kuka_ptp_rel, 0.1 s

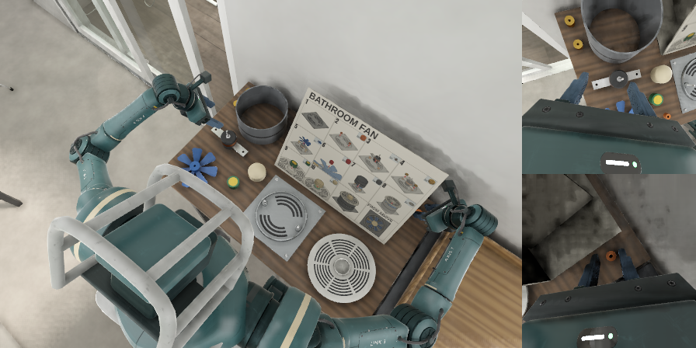R joints 44 49 -24 65 -105 88 -62, 551 -417 40, 22 37 -90, 86 -52 0, 34. L joints 38 55 -24 114 -109 88 -1, 482 268 142, 38 -30 -88, -62 -79 0, 71. Torso joints 353. Base. Camera 72 -178 1051, 31 22 -92, 51 -86 -4

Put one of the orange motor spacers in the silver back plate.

R: PTP_REL {A1 -0.15, A2 -0.40, A3 -0.27, A4 -0.68, A5 -0.18, A6 -0.66, A7 -0.45}
